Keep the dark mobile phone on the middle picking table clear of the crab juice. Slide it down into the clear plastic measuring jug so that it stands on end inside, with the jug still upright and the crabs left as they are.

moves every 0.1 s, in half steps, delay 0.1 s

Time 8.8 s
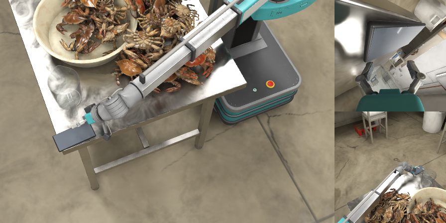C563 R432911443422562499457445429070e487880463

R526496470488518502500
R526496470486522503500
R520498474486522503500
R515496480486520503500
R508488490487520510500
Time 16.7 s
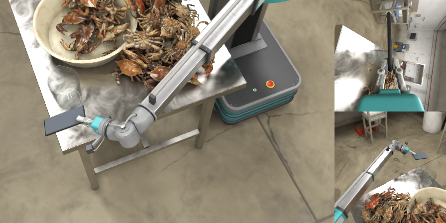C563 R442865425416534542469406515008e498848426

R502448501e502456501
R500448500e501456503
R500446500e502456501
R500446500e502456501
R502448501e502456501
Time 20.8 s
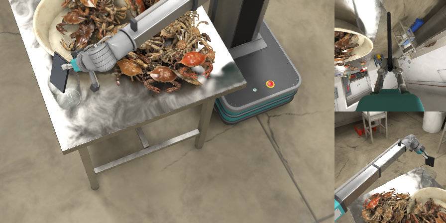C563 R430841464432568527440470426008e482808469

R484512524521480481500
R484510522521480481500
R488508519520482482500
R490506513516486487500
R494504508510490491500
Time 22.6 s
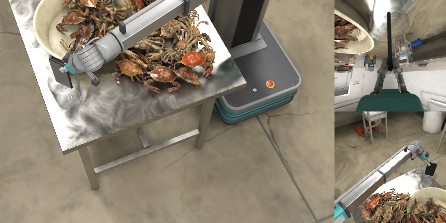C563 R425856470442576530454500411008e472819473

R503550499e501544498
R501552498e498544499
R500554500e498544499
R500552500e497544501
R502550501e500544500
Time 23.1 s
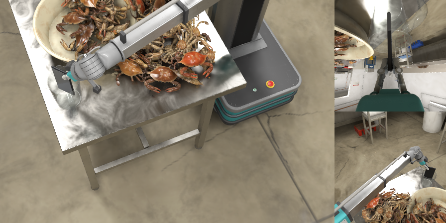C563 R425870470443576530454500411008e472834473

R500550500e500544500
R500552500e498544499
R500548500e501544498
R502538501e503544497
R502524501e503528497
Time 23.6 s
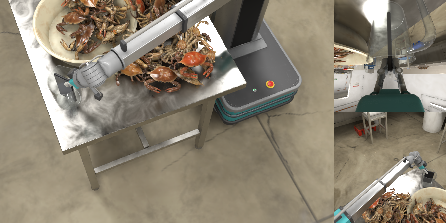C563 R425882470442576530454500411008e472846473

hold
hold
R499506497501500498540
R498504499501500498540
R498498499503502503540
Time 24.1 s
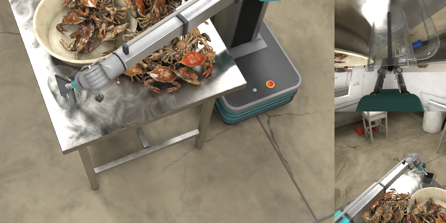C563 R425883470440574530454499411009e473847473

R500484500506502511540
R506470496511500520540
R514460493516500528540
R538452481517500531534
R562454465516500528500
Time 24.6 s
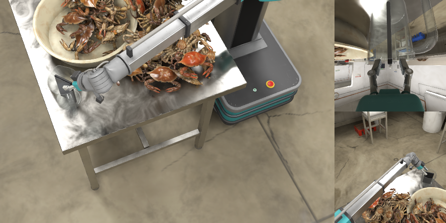C563 R426878470432563536453500412045e478847470

R579462455512500522500
R582474454508500516500
R567484465505500509500
R544494477503500503500
R520498489
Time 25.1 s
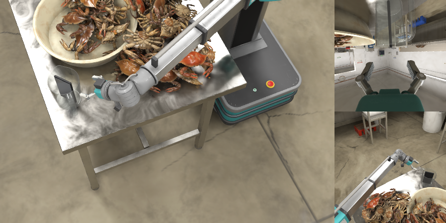C563 R446870459421546541453500411070e502847459

hold
R501500498
hold
hold
hold
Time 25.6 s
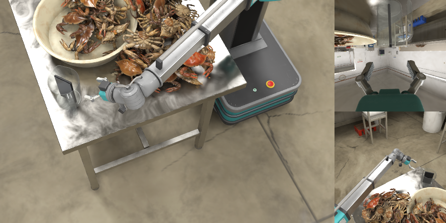C563 R448870458421545542453500412070e502847458

hold
hold
hold
hold
hold
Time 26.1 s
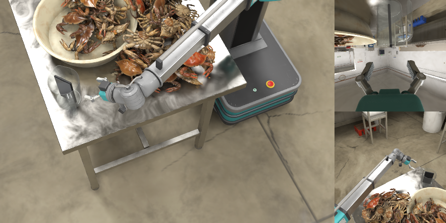C563 R448870458421545542453500411070e502847458

hold
hold
hold
hold
hold
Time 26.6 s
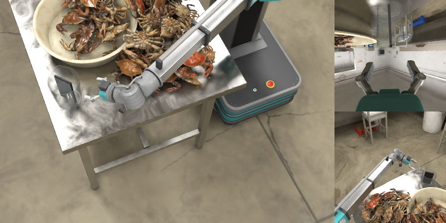C563 R448870458421545542453500411070e502847458

hold
hold
hold
hold
hold
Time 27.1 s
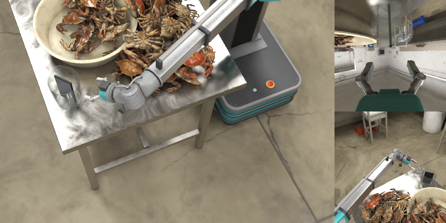C563 R448870458421545542453500411070e502847458

done
